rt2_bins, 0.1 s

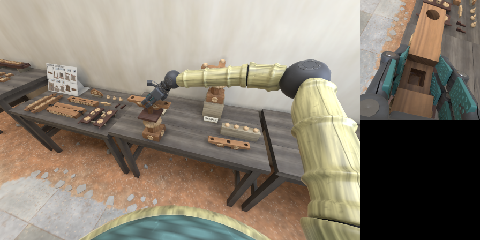R 757 308 276, 9 71 -70, 99 -13 0, 44. Base. Head 9 43. Camera 133 13 735, 73 12 -68, 16 -99 0

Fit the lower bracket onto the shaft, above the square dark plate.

0 128 128 125 128 128 128 178 128 128 128 128 128
